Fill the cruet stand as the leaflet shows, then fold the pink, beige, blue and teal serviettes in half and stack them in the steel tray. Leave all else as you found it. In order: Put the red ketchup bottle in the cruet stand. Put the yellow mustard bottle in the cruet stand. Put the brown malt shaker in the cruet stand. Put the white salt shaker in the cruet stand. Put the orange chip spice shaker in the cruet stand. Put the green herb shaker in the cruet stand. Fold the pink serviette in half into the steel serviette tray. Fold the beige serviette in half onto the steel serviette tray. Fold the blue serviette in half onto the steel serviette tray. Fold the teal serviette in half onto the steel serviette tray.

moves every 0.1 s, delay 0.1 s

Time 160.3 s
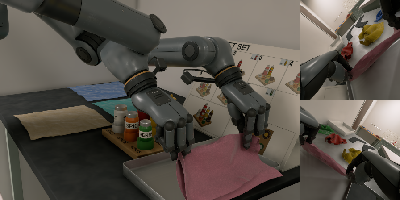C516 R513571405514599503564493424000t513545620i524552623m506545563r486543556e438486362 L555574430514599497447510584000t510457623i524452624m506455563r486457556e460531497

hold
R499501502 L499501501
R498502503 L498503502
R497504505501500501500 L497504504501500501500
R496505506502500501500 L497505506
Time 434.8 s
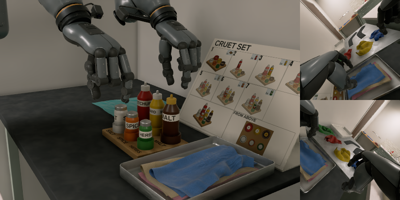C516 R480542406506600494575491434043t517506623i527587625m506544575r487540567e426469347 L516542441507600494435509575032t517487624i527420625m506456575r487460566e466466542

Rt500491500 L499500500t500516500i501485500
hold
hold
hold
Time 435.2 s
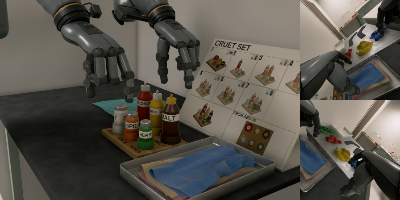C516 R480542406506600494575491434053t516499623i528593625m506544575r487540567e426469347 L516542441507600494435509575052t517500624i528408625m506456575r487460566e466466542

hold
Le500505501
Le499516506
Le498523509
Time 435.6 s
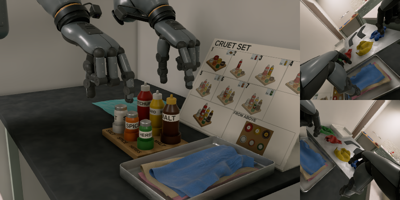C516 R480542406506600494575491434053t516499623i528593625m506544575r487540567e426469347 L516542440507600494435509576052t517501624i528408625m506456575r487460566e466469543

Le498528508
Le498529508
Le497530505
L501500500e497531503
